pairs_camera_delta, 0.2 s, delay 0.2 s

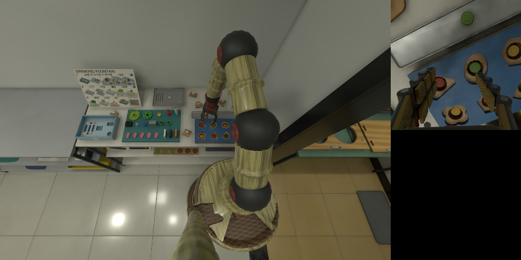R 96 -75 1108, 0 41 91, 92 35 -15, 70. Base. Camera 1867, 0 -41 -91

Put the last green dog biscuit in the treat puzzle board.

position x=+8 y=-10 z=+5 rotation rx=-0.1 ry=+0.1 rz=-0.1 grip=-30 | base forward=+0 left=+0 turn_left=+0.0
